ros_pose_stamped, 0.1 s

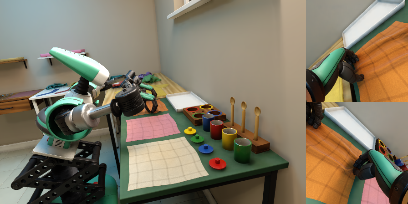R 530 16 795, 5 0 -100, 100 -4 5, 6, tips 15 38 123, 21 58 125, 4 59 125, -12 54 122, -28 56 109. L 563 214 796, 5 0 -100, -100 5 -5, 49, tips 15 -12 125, 21 -75 126, 4 -76 125, -12 -75 122, -28 -78 109. Base. Camera 376 -1006 1189, 16 94 -31, 97 -20 -11
right_pose: {position: {x: 0.5297, y: 0.0165, z: 0.7950}, orientation: {x: 0.721, y: 0.693, z: 0.020, w: 0.018}}
right_gripper: {position: 0.0056}
right_thumb: {thumb_x: 0.0152, thumb_y: 0.0380, thumb_z: 0.1234}
right_index: {index_x: 0.0209, index_y: 0.0580, index_z: 0.1249}
right_middle: {middle_x: 0.0041, middle_y: 0.0591, middle_z: 0.1254}
right_ring: {ring_x: -0.0125, ring_y: 0.0537, ring_z: 0.1218}
right_little: {little_x: -0.0280, little_y: 0.0560, little_z: 0.1091}
left_pose: {position: {x: 0.5631, y: 0.2136, z: 0.7964}, orientation: {x: -0.690, y: 0.723, z: -0.015, w: 0.017}}
left_gripper: {position: 0.0485}
left_thumb: {thumb_x: 0.0148, thumb_y: -0.0120, thumb_z: 0.1248}
left_index: {index_x: 0.0210, index_y: -0.0753, index_z: 0.1257}
left_middle: {middle_x: 0.0043, middle_y: -0.0757, middle_z: 0.1253}
left_ring: {ring_x: -0.0124, ring_y: -0.0753, ring_z: 0.1218}
left_little: {little_x: -0.0276, little_y: -0.0777, little_z: 0.1094}
base: {forward: 0.0000, left: 0.0000, turn_left: 0.000}

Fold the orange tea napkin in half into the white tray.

right_pose: {position: {x: 0.5306, y: 0.0167, z: 0.7938}, orientation: {x: 0.721, y: 0.693, z: 0.019, w: 0.018}}
right_gripper: {position: 0.0065}
right_thumb: {thumb_x: 0.0152, thumb_y: 0.0366, thumb_z: 0.1239}
right_index: {index_x: 0.0209, index_y: 0.0573, index_z: 0.1249}
right_ring: {ring_x: -0.0125, ring_y: 0.0543, ring_z: 0.1218}
right_little: {little_x: -0.0279, little_y: 0.0564, little_z: 0.1091}
left_pose: {position: {x: 0.5705, y: 0.2140, z: 0.7920}, orientation: {x: -0.690, y: 0.723, z: -0.018, w: 0.020}}
left_gripper: {position: 0.0287}
left_thumb: {thumb_x: 0.0168, thumb_y: -0.0280, thumb_z: 0.1228}
left_index: {index_x: 0.0211, index_y: -0.0755, index_z: 0.1253}
left_middle: {middle_x: 0.0039, middle_y: -0.0764, middle_z: 0.1254}
left_ring: {ring_x: -0.0124, ring_y: -0.0755, ring_z: 0.1218}
left_little: {little_x: -0.0276, little_y: -0.0772, little_z: 0.1093}
base: {forward: 0.0001, left: 0.0000, turn_left: 0.000}
